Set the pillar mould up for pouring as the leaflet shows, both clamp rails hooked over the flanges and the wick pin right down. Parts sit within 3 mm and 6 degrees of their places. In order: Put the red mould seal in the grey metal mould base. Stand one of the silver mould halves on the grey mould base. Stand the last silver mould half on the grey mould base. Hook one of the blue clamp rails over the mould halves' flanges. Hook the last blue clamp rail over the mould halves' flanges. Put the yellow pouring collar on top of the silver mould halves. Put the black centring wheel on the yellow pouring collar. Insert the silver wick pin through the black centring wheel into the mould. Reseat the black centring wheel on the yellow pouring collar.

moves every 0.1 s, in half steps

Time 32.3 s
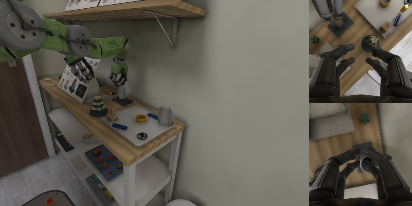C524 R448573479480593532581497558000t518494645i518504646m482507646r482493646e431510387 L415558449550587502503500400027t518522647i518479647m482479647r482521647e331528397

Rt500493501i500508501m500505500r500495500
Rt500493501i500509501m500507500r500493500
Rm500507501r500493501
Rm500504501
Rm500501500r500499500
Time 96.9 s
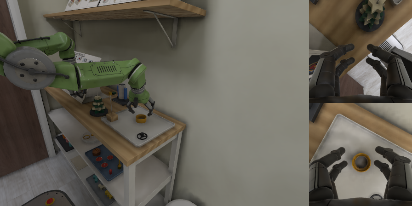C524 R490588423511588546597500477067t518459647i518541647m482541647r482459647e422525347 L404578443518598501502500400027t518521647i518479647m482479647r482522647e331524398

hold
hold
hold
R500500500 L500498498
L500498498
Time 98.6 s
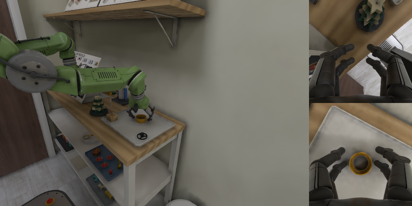C524 R490595423511588546597500476067t518459647i518541647m482541647r482459647e423527347 L405578443517598500502500400027t518521647i518479647m482479647r482522647e331524398

hold
Rt500503500i500497500m500497500r500503500
Rt500508500i500492500m500492500r500508500
Rt500512500i500488500m500488500r500512500
Rt500504500i500496500m500496500r500504500
Rt500505499i500493499m500493499r500507499
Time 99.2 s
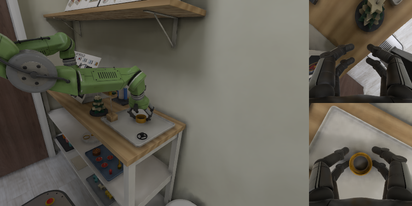C524 R490596423512588546597500476048t518468647i518533647m482534647r482466647e423527347 L405578443517598500502500400027t518521647i518479647m482479647r482522647e331524398

Rt500507498i500488497m500487497r500512497
Rt500512497i500483496m500482496r500518496
hold
Rm500483496
Rt500494502i500509503m500496500r500504500
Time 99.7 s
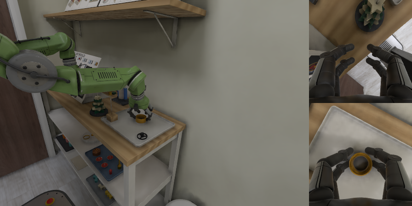C524 R490596423512588546597500476022t518479644i518517643m482532646r482468646e423527347 L405578443517598500502500400027t518521647i518479647m482479647r482522647e331524398

Rm500495500r500505500
Rm500494500r500506500
R499494498t500498501m500492500r500508500
R498474500r500509499
R497452505i500501500m500491499r500510499
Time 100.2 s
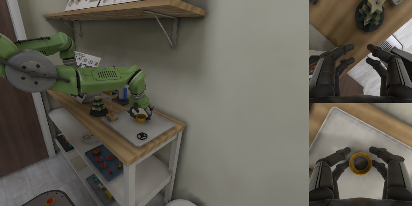C524 R490593423512588546597500476039t518472647i518527647m482533648r482467647e422527347 L405578443517598500502500400027t518521647i518479647m482479647r482522647e331524398

R486430523m500490498r500510499
R476416539500502500500m500489498r500511499
R469412548m500488497r500512498
R468414552m500487497
R466420553500502502500r500513497
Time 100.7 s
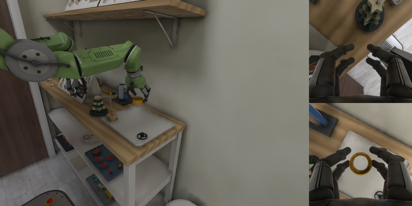C524 R484572433513588546597499475040t518472647i518528647m482532647r482468648e422520349 L405578443517598500502500400027t518521647i518479647m482479647r482522647e331524398

R465428557m500486497r500514497
R461446564m500485497r500515497
R454462573502502500500m500485496r500515496
R451480580m500484496r500516496
R447494586500502500500m500483496r500517496
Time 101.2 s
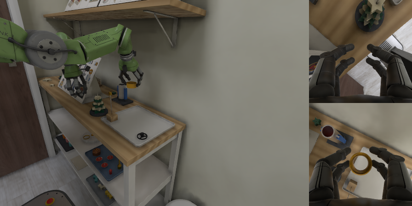C524 R473559452513588546596500472040t518472647i518528647m482532647r482468648e424515359 L405578443517598501502500400027t518521647i518479647m482479647r482522647e331524398

R444500589500502500500r500517495
R444502589m500482495r500518495
R445506587502502500500m500481495r500519495
R448510584m500480495r500519495
R461516562r500520495
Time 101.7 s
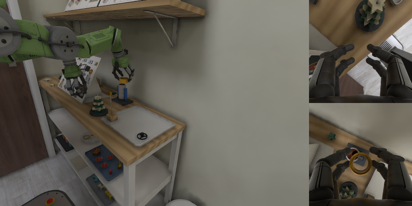C524 R459561477514588545596500470040t518472647i518528647m482532647r482468647e424511376 L405578443517598501502500400027t518521647i518479647m482479647r482522647e331524398

R476520537m500479494r500521494
R490514514502500499500m500478494
Rr500522494
Rm500477493
Rr500523493
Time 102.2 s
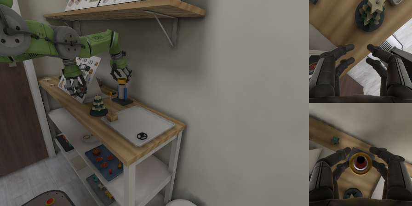C524 R456564482514588546595500470040t518472647i518528647m482532647r482468647e424511380 L405578443518598500502500400027t518521647i518479647m482479647r482522647e331524398

R499498498m500476493r500524493
Rm500475493
R499502498r500525492
R499506498m500474492r500526492
R499508498
R499510498502502500500m500473492r500527492
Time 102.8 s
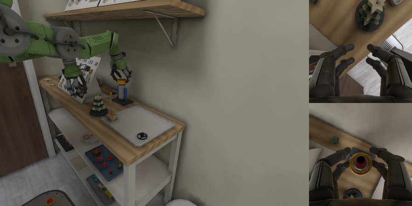C524 R456565482514588546595500470040t518472647i518528647m482532647r482468647e424512379 L405578443518598500502500400027t518521647i518479647m482479647r482522647e331524398

R499510498m500472491r500527491
R499512498r500528491
R499512498m500471491
R499514498r500529491
R499512498m500470490r500530490
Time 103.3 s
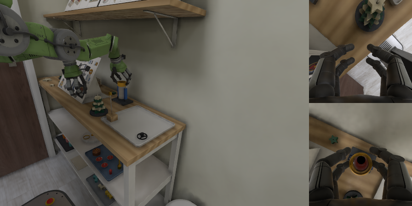C524 R455569482514588546595500469040t518472647i518528647m482532647r482469647e424513379 L405578443518598500502500400027t518521647i518479647m482479647r482522647e331524398

hold
Rm500469490r500531490
Rm500468489r500531489
hold
Rt500494500i500507500m500474491r500526491
Rt500488500i500512500m500480493r500519493
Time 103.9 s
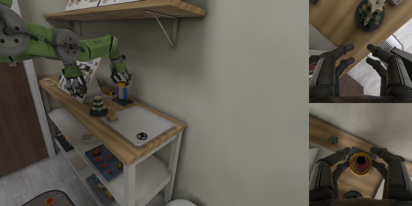C524 R455569482515587546595500469045t518469647i518530647m482532647r482469647e424514379 L405578443518598500502500400027t518521647i518479647m482479647r482522647e331524398

Rm500481494r500518494
Rm500483494r500516494
Rm500484495r500515495
Rm500486496r500514496
Rm500487497r500512497
Rm500489498r500511498
Rm500490498r500509499
Rm500492499r500508499
Rm500493499r500507500
Rm500495500r500506500
Rm500496500r500504500
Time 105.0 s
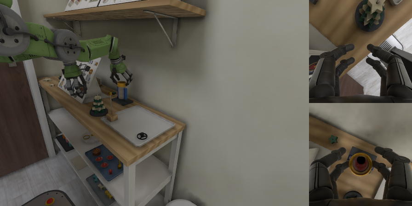C524 R455570482514588546595500469063t518460647i518539647m482533646r482467646e424514379 L405578443518598500502500400027t518521647i518479647m482479647r482522647e331524398

Rm500497500r500503500
Rm500498500r500501500
Rm500500501r500500501
Rm500501501r500499501
Rm500502501r500498501
Rm500503500r500497500
Rm500504500r500495500
Rm500505500
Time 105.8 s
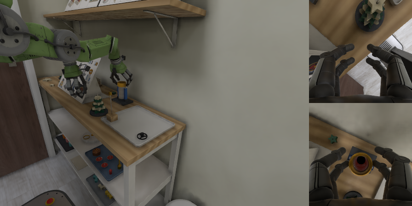C524 R455570482514588546595500469063t518460647i518539647m482536647r482464647e424514379 L405578443518598500502500400027t518521647i518479647m482479647r482522647e331524398

hold
R500484498r500498500
R500462498
R512452486500496500500
R531460467498492500500
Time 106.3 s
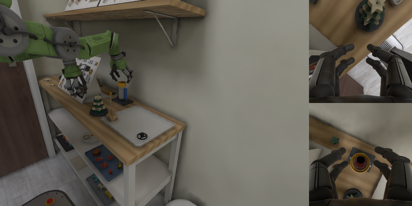C524 R456563481514587546596500471063t518460647i518539647m482540647r482460647e424512378 L405578443518598500502500400027t518521647i518479647m482479647r482522647e331524398

R553470446496490499500
R567478432496488499500
R571484423496486499500t500506500i500494500m500494500r500506500
R570488419496484501500t500511500i500489500m500489500r500511500
R565490417496484499500t500512500i500488500m500488500r500512500
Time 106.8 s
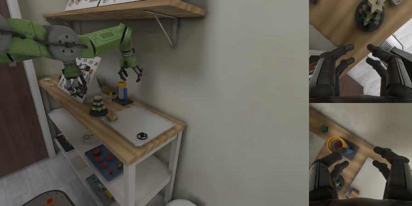C524 R473558463509589545598499482054t518465647i518535647m482536647r482464647e429511368 L405578443518598500502500400027t518521647i518479647m482479647r482522647e331524398

R557492414496484499500t500512500i500488500m500488500r500512500
R551494408494486499500t500508500
R546498402494486499500t500504499i500494499m500493499r500507499
R540500401496484501500t500502500i500498500m500498500r500502500
R538504400496484501500i500499500m500498500r500501500e505514466 Le502498500
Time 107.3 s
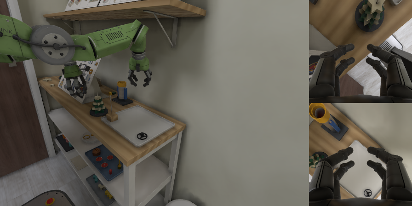C524 R487557437503590543600498497030t518477646i518523646m482523646r482477646e430512357 L405578443518598500502500400027t518521647i518479647m482479647r482522647e331524398

R535512404496484499500t500505499i500493498m500493498r500507498e504524470 Le502496500
R528526408494486500500t500502500i500498500m500498500r500502500
R517540411494486500500t500502499i500497499m500497499r500503499
R507554415496484501500t500506498i500493498m500492498r500508498
R502564420496484501500t500501500i500499500m500499500r500501500
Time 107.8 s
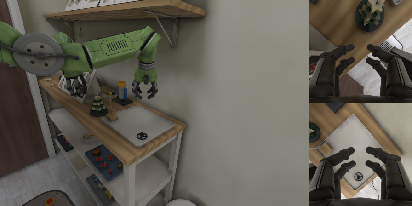C524 R493565413497591541599498512022t518481645i518519645m482518646r482481645e428517348 L405578443517598500502500400027t518521647i518479647m482479647r482522647e331523398

R499570421496486501500t500504500i500494499m500494499r500506499
R498572421496486501500t500497502i500504502m500505502r500496502
R498570421496486501500
R498564435496488501500
R499556456498492501500
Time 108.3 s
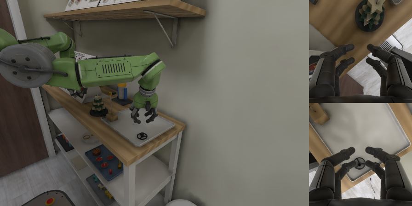C524 R492585392490592537597500525023t518481647i518519646m482519647r482481647e426523343 L405578443517598500502500400027t518521647i518479647m482479647r482522647e331523398

R500538477
R498516491r500499500
hold
hold
hold
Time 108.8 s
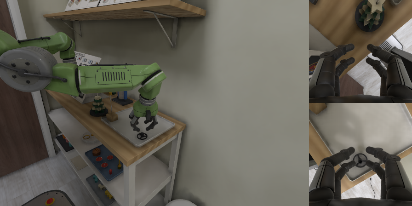C524 R492590389490593536597501526023t518480647i518520646m482520647r482480647e426525343 L405578443517598500502500400027t518521647i518479647m482479647r482522647e331523398

R496518499499500498500
R496536499
R496530499
R498512500
R498502500
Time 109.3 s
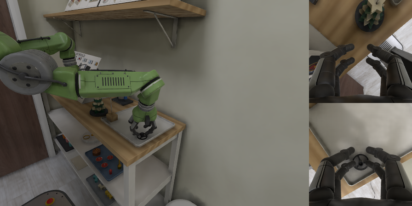C524 R492596389490593536596500526024t518480647i518520646m482520647r482480647e425527343 L405578443517598500502500400027t518521647i518479647m482479647r482522647e331523398

hold
hold
Rt500503500i500498500m500497500r500503500
Rt500506500i500495500m500495500r500505500
hold
Rt500506500i500495500m500495500r500505500
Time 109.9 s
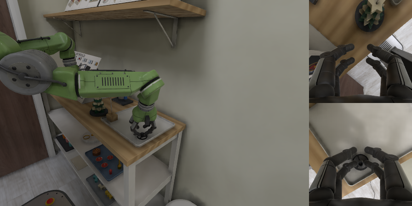C524 R492596389491593536597500526014t518486647i518516646m482516646r482484647e425527343 L405578443517598500502500400027t518521647i518479647m482479647r482522647e331523398

Ri500495500m500495500r500505500
Rt500501500i500498500m500498500r500502500
Rt500504498i500495498m500495498r500506498
Rt500507497i500491496m500490496r500510495
Rt500509496i500488495m500487495r500513494
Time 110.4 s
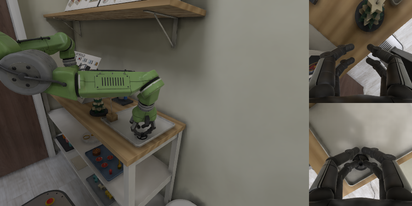C524 R492596389491593536596500526000t518493645i518508644m482513646r482488646e425527343 L405578443517598500502500400027t518521647i518479647m482479647r482522647e331523398

Ri500491496
R498496500m500488495r500512495
R498476501i500495498
R498452508
R498438532500504500500
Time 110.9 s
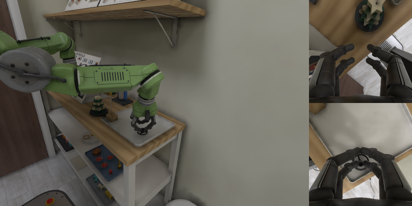C524 R492589391491593536597500526000t518494644i518506644m482513646r482488646e425525343 L405578443517598500502500400027t518521647i518479647m482479647r482522647e331523398

R498432557500506500500
R498428572500508500500
R499428576500508500500
R499430576502508500500
R497430576502508500500
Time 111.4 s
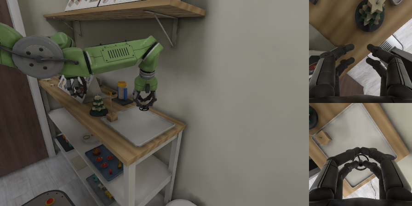C524 R492570411494593536598499518000t518494644i518506644m482513646r482488646e429518348 L405578443517598500502500400027t518521647i518479647m482479647r482522647e331523398

R491438576500508500500
R486450579500508500500
R479464583502508500500
R471478588502508500500
R464490592502508500500
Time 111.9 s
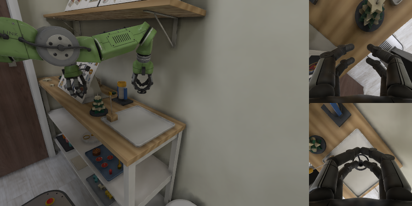C524 R487560434496593536599500510000t518494644i518506644m482513646r482488646e433512358 L405578443517598501502500400027t518521647i518479647m482479647r482522647e331523398

R460496593502508499500
R458498592500508498500
R454498591500508500500
R449498586502508500500
R444498583502510499500
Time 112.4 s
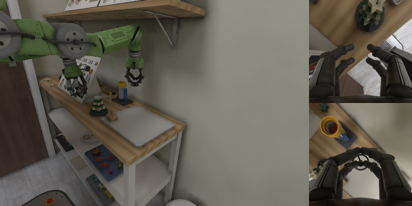C524 R475560460499593536600500502000t518494644i518506644m482513646r482488646e434509371 L405578443517598501502500400027t518521647i518479647m482479647r482522647e331523398

R437496577502508499500
R430496573502508500500
R426496572502508500500
R429496568502508499500
R448504551502506499500
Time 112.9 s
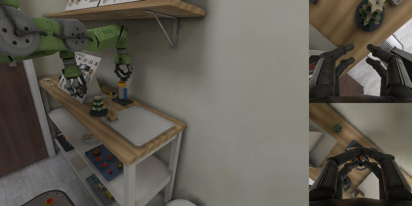C524 R457559480503593536600499495000t518494644i518506644m482513646r482488646e429506384 L405578443517598500502500400027t518521647i518479647m482479647r482522647e331523398

R468514529502504500500
R485512511
hold
hold
hold
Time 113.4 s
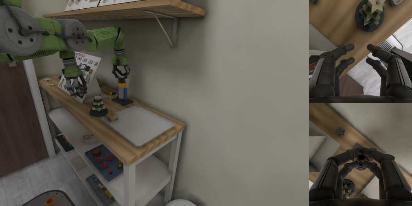C524 R454561483503593537600500494000t518494644i518506644m482513646r482488646e428506387 L405578443517598500502500400027t518521647i518479647m482479647r482522647e331523398

hold
hold
R501506496499490498500
R502514492499482498500
R501516494498488500500
R499514496500496500500
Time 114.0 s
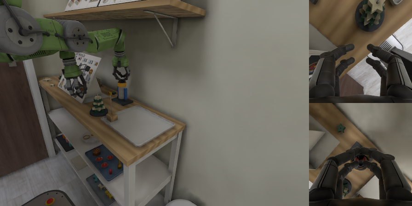C524 R455564482501593536600499502000t518494644i518506644m482513646r482488646e428507387 L405578443518598500502500400027t518521647i518479647m482479647r482522647e331523398

R499510498
R498508500
hold
R499504498
hold
hold
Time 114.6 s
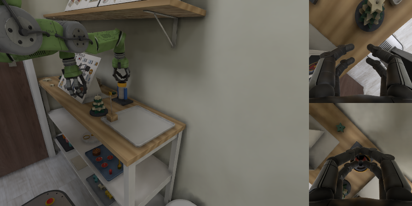C524 R455565482501593537600498502000t518494644i518506644m482512645r482488646e428507387 L404578443518598500502500400027t518521647i518479647m482479647r482522647e331523398

Rt500502499i500496498m500490496r500510496 L514482502502496492500t500499500i500501500m500501500r500499500
Rt500496501i500503501m500497499r500504499 L532462504506492485500
Rt500490502i500509502m500504501r500497500 L548442506508488477500
Rt500488502i500512503m500506501r500494501 L560430509511486472500
Rm500507501r500494500 L564432506512486470500
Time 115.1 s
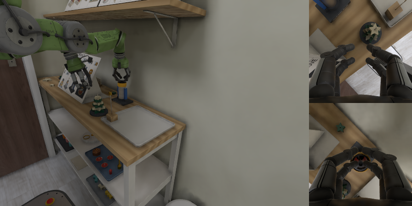C524 R455565482501593536600498502011t518486646i518513645m482514645r482485646e428507387 L415567445533594508511505401025t518520647i518479647m482479647r482521646e331523398

R500500498m500507502 L568440501510484468500
R500478498m500507502r500498500 L573454490510484468500
R503456495t500497500i500503500m500509502r500496501 L574470478508486467500
R525452475510494502500i500503500m500504500 L573486463509488465500
R552460451517486504500i500503500m500501500 L572494452509488465500
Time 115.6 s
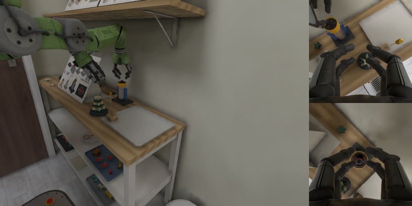C524 R457559481500592539600499504024t518479646i518520647m482523647r482480647e429506384 L435556441557579522527507404025t518520647i518479647m482479647r482521646e331525399

R570468435524482504500r500499500 L565496438509488465500
R579470432528480505500 L557496430507488465500
R580472430527480507500m500499500 L548492424506490462500
R577474433527480507500 L540492424505490464500
R563480446521484505500 L526506440505494474500
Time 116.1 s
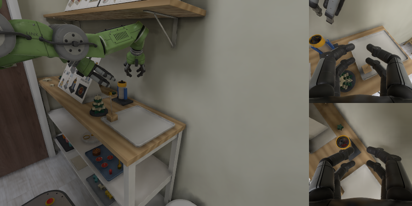C524 R477550463487580559598500522027t518479646i518522647m482522647r482479647e436511368 L451553423576556533539502408025t518520647i518479647m482479647r482521646e327530399

R547484461515488504500 L514516462502498484500
R524490479508494502500 L504514483
R506496493
R498498500500500500500 L498498500500500498500
hold
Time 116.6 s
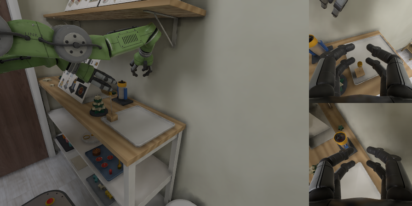C524 R483548458482575564596500527027t518479646i518522647m482522647r482479647e439511365 L453555418579550535540500408025t518520647i518479647m482479647r482521646e327532400

hold
L496512499
L496524499
L496528499
L496526499
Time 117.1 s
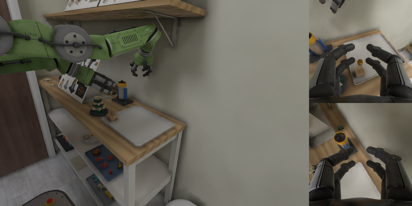C524 R484548458482575564596500527027t518479646i518522647m482522647r482479647e439511365 L453560418579550535540500408025t518520647i518479647m482479647r482521646e326533400

L496518499
L496510499
hold
hold
Lt500497500i500503500m500503500r500498500
Lt500494500i500505500m500505500r500495500
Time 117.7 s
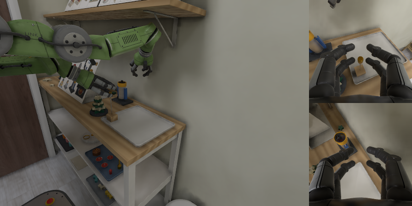C524 R483548458482575564596500527027t518479646i518522647m482522647r482479647e439511365 L453562418579550535540500408024t518520647i518480647m482480647r482521646e326534400

Li500505500
Lt500494500i500505500m500505500r500495500
Lt500495500i500505500m500505500r500495500
Lt500495500i500505500m500505500r500495500
Li500505500m500505500r500495500
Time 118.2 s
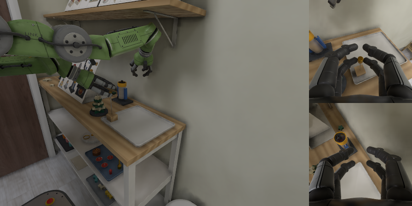C524 R483548458482575564596500527027t518479646i518522647m482522647r482479647e439511365 L453562418579550535540500408008t518511647i518487647m482486647r482515647e326534400

Lt500498498i500503498m500504498r500496498
Lt500495497i500508496m500509496r500491496
Lt500501500i500501500m500505499r500495499
L498496500t500501502m500505500r500494500
L498476500t500502502m500506500r500493500
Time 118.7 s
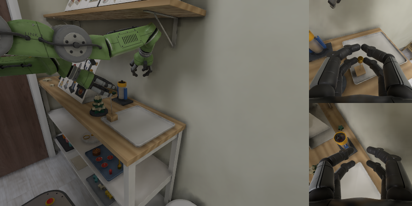C524 R483548458482575564596500527027t518479646i518522647m482522647r482479647e439511365 L453562418579550535540500408002t518509646i518491646m482487648r482514648e326534400

L499452504r500492499
L499438520501498502500m500508498r500492498
L501434544m500509497r500491497
L501442568500496500500
L501450585500496500500m500510496r500490496
